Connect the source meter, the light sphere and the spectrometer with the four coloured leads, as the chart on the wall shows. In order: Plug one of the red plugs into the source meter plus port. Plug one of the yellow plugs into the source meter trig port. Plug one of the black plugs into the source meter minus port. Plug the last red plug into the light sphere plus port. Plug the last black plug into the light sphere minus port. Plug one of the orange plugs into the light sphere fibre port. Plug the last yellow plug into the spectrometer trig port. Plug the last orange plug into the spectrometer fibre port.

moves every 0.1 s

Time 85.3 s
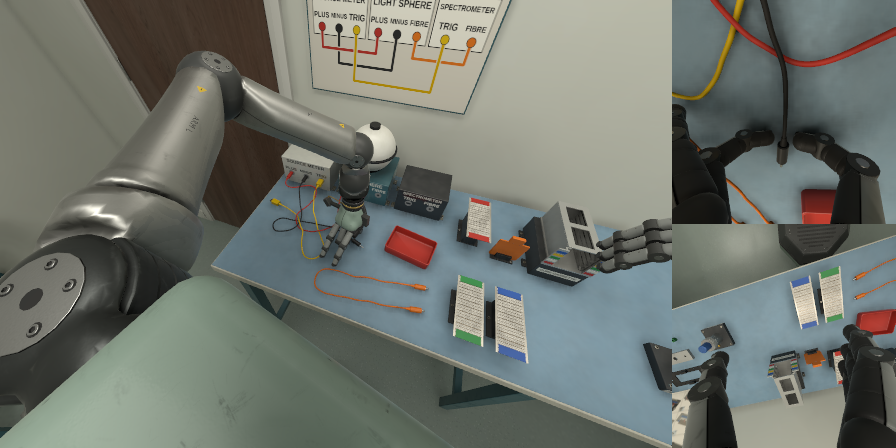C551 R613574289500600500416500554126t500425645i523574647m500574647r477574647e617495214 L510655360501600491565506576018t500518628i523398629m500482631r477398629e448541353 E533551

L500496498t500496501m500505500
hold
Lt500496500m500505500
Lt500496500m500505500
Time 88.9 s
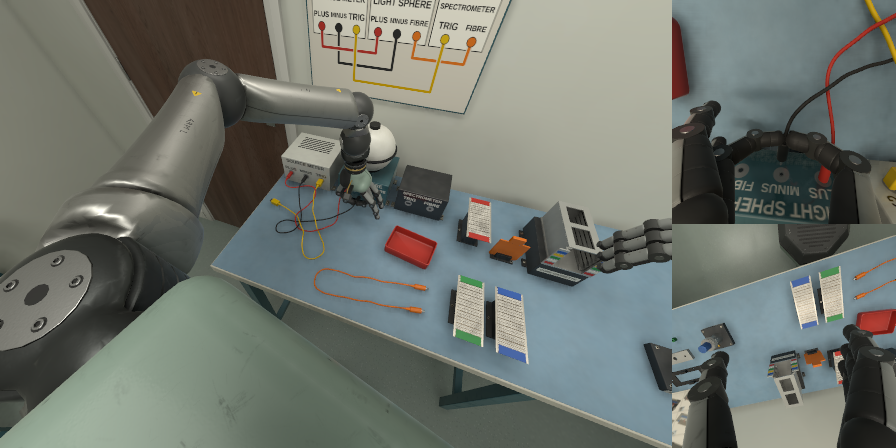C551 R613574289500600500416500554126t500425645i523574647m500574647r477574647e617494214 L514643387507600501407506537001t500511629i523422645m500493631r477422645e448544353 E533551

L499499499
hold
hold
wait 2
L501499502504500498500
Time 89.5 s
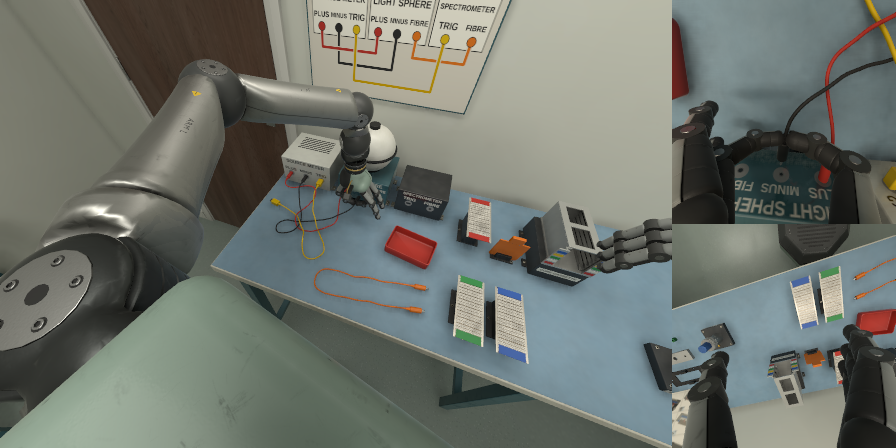C551 R613574289500600500416500554126t500425645i523574647m500574647r477574647e617494214 L514643387507600501407506537001t500511629i523420644m500493631r477420644e448544353 E533551

L501499506507499496500
L501500508506499497500
L502502507504500498500
L502503505
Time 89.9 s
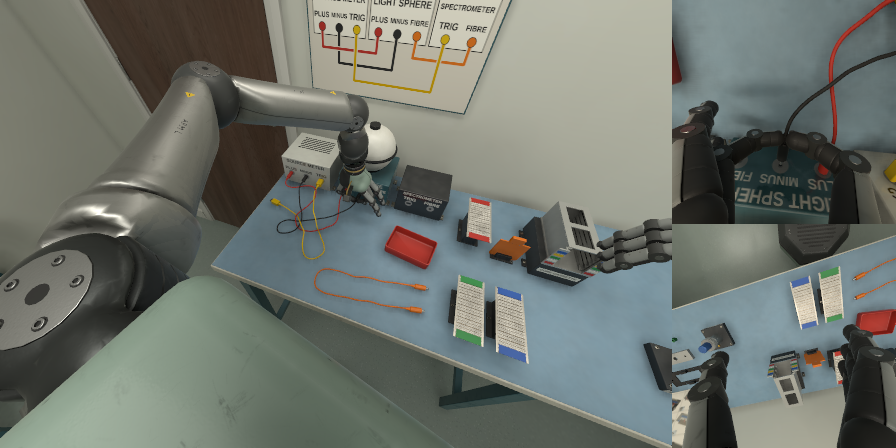C551 R613574289500600500416500554126t500425645i523574647m500574647r477574647e617494214 L515643390511599509408507537001t500511629i523420644m500493631r477420644e445545353 E533551

L501502502
L501500501
L500500501
L500500501
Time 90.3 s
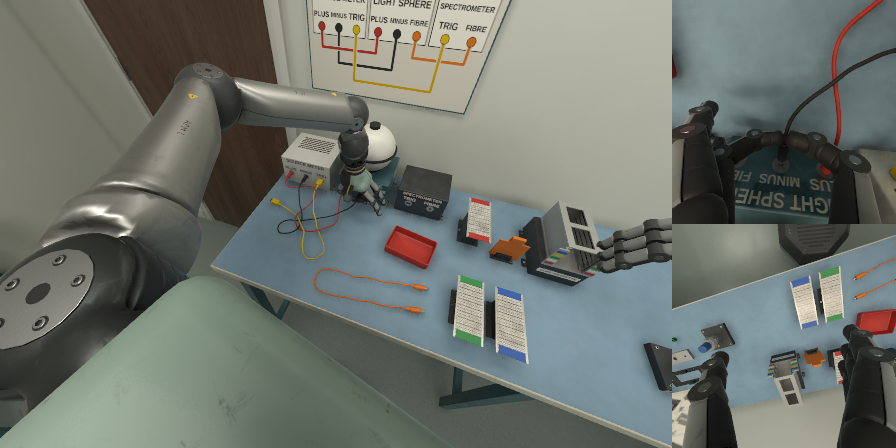C551 R613574289500600500416500554126t500425645i523574647m500574647r477574647e617494214 L516644392512599509408507537001t500511629i523420644m500493631r477420644e445545353 E533551

hold
L501499501
L502498502
hold
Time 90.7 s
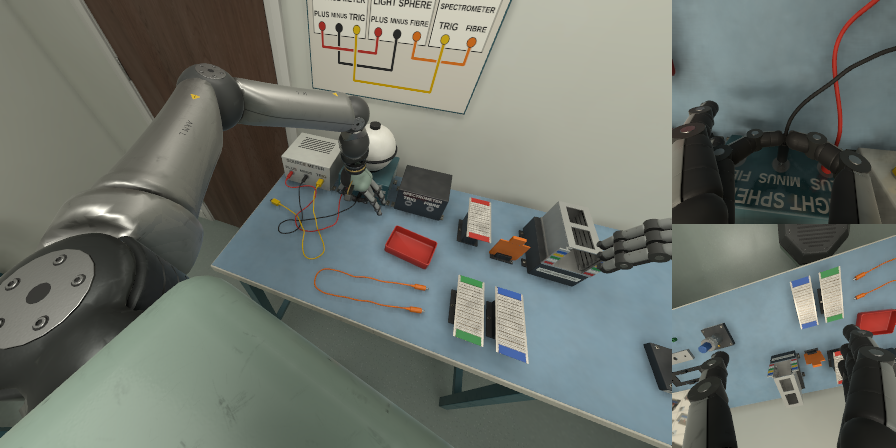C551 R613574289500600501416500554126t500425645i523574647m500574647r477574647e617494214 L516644392512599509408507537001t500511629i523420644m500493631r477420644e447546354 E533551

Lt500495497m500508496
Lt500494497i500501500m500509495r500501500
Lt500494496m500510494
Lt500493495m500511493r500502501
Lt500492495m500512492
Li500501501m500513492
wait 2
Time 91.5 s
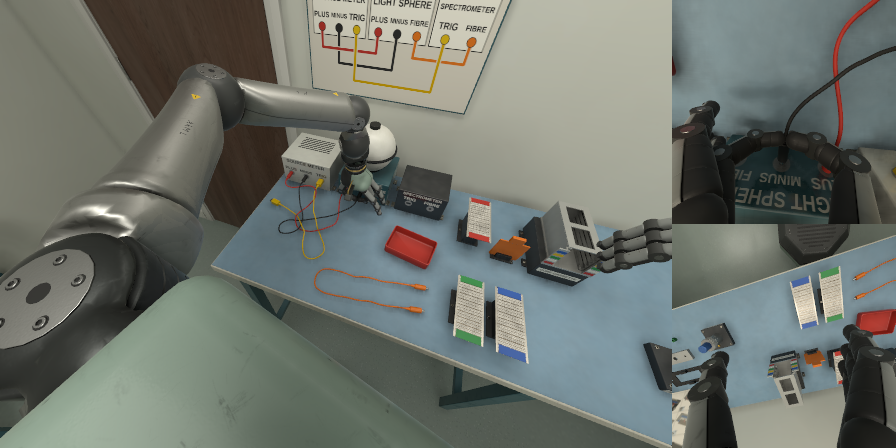C551 R613574289500600500416500554126t500425645i523574647m500574647r477574647e617494214 L516644392511599509408507537000t500511629i523422645m500493630r477422645e447546354 E533551

L501498502
L501498503
L501499503
L501499502
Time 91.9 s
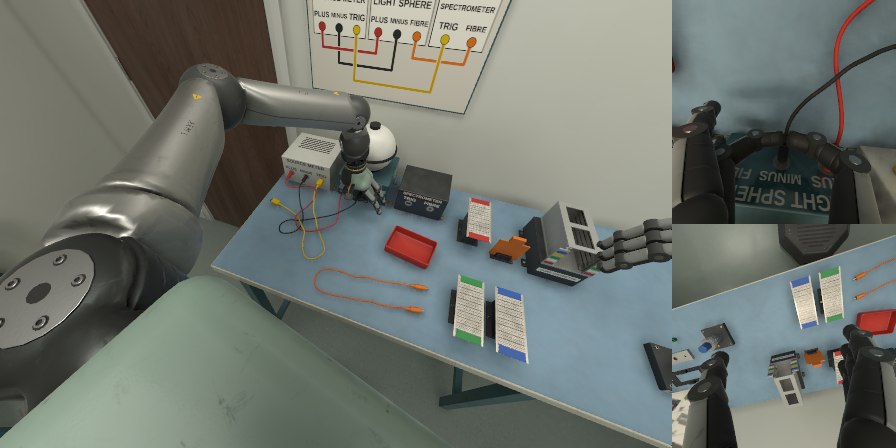C551 R613574289500600500416500554126t500425645i523574647m500574647r477574647e617494214 L517644393512599509408507537000t500511629i523422645m500493630r477422645e447546354 E533551

hold
hold
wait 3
L502497501
L502496502
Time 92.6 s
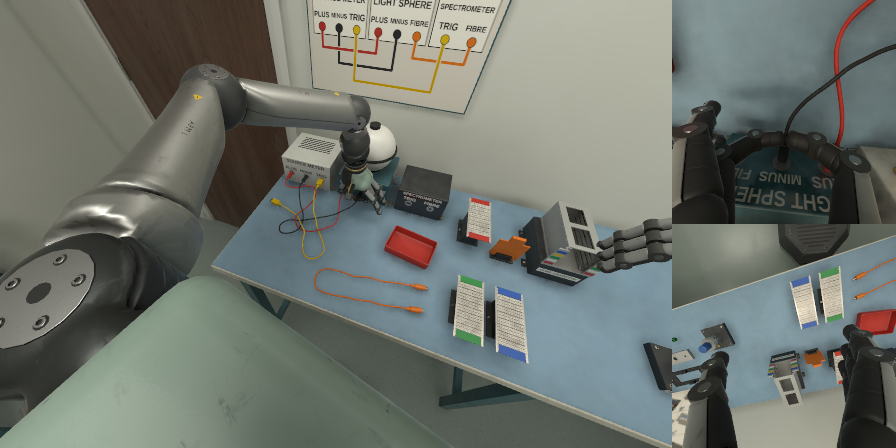C551 R613574289500600501416500554126t500425645i523574647m500574647r477574647e617494214 L517644393511599509408507537000t500511629i523422645m500493630r477422645e448546354 E533551

L503496503
L503496505
L504496507
L505497508
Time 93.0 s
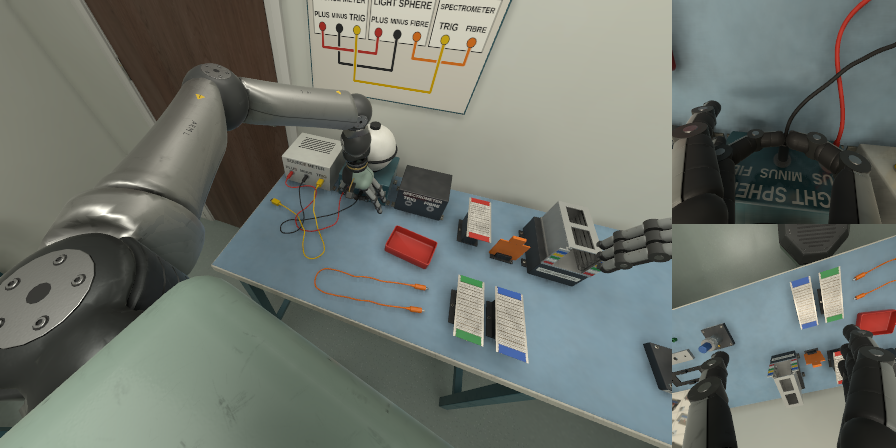C551 R613574289500600501416500554126t500425645i523574647m500574647r477574647e617495215 L517644394511599509408507537000t500511629i523423645m500493630r477422645e449546354 E533551

L505497509
L504497508
hold
L503496508
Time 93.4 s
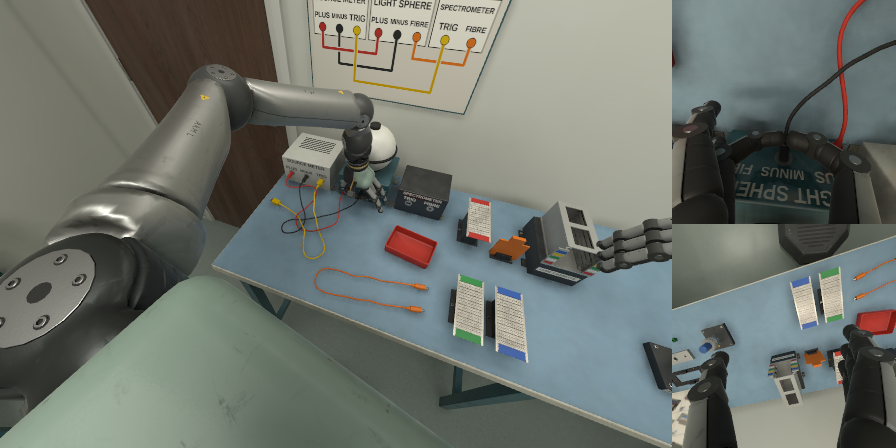C551 R613574289500600501416500554126t500425645i523574647m500574647r477574647e617495215 L518644395511599508408507537000t500512629i523422645m500493630r477422645e450546355 E533551

hold
hold
L502496505t500493496i500497499m500510494r500498499e502495500
L501496502t500500498i500488493m500501497r500488494
L501496501t500508501i500481488m500490500r500480488
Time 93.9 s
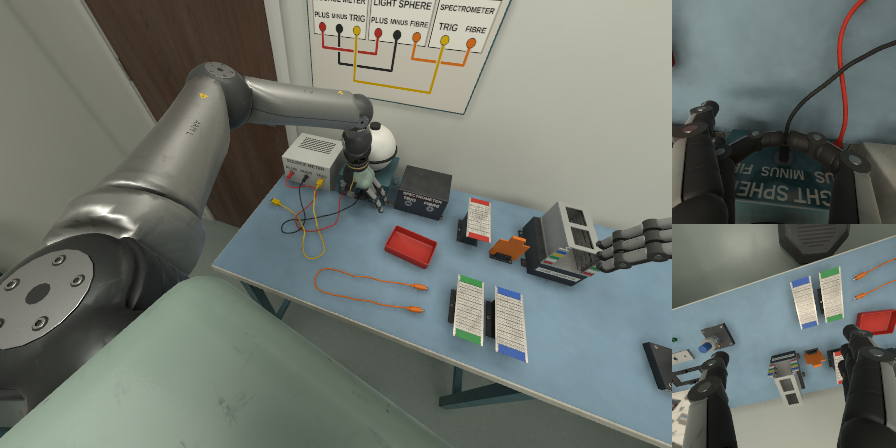C551 R613574289500600500416500554126t500425645i523574647m500574647r477574647e617495215 L518644395511599509408507537001t500512630i523419644m500493630r477419644e450545354 E533551

L501496501t500510499i500484490m500487500
L499493497t500510500i500487491m500486501r500488491
L496491489500501500500t500507499i500491493m500492501r500491493
L493486480500504500500t500503500m500497501
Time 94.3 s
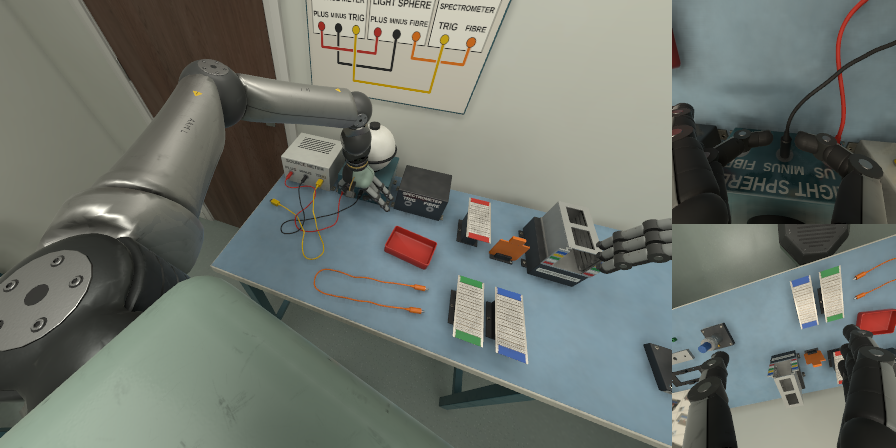C551 R613574289500600500416500554126t500425645i523574647m500574647r477574647e617495214 L517642394512599509408507538022t500521629i523402633m500481630r477402633e447544353 E533551

L492482473500509500500
L497484470499514500500t500499500
L506489467499517501500t500499500m500501500
L516495460499522501500
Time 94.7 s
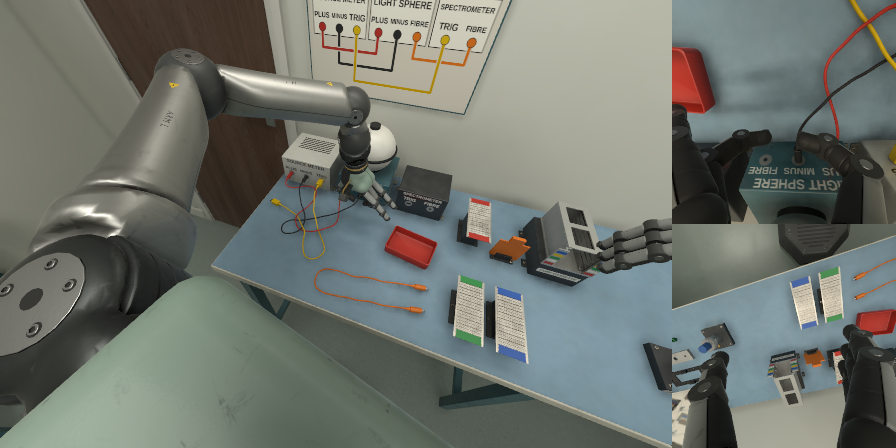C551 R613574289500600501416500554126t500425645i523574647m500574647r477574647e617495214 L516636382513599507415508552025t500522629i523398630m500479631r477398629e442540353 E533551

L524498455499526501500e516495501
L528499452499528501500e523494501
L529499450499528501500e529493500
L528499449499528501500
